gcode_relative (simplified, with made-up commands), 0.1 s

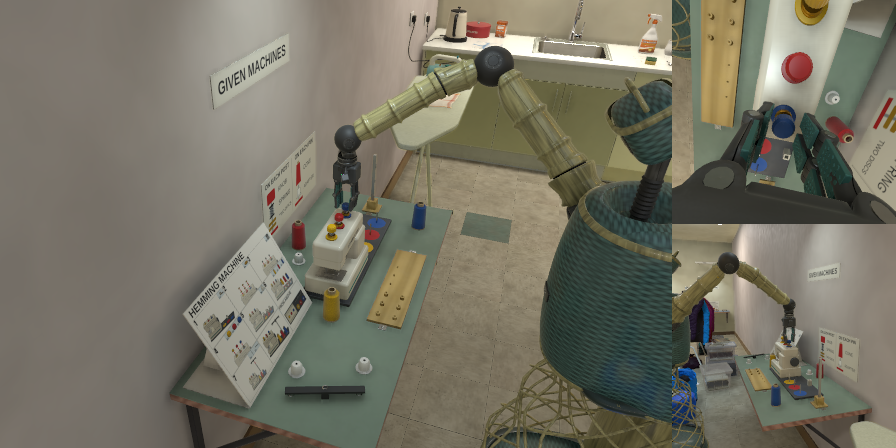R 809 -368 1017, 0 0 -100, 98 -18 0, 37. Base. Camera 514 1190 1933, 17 -83 -54, -98 -22 2

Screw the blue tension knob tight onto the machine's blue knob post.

G91 G1 X0.0 Y0.0 Z0.0 A0.0 B0.0 C10.3 S37.5
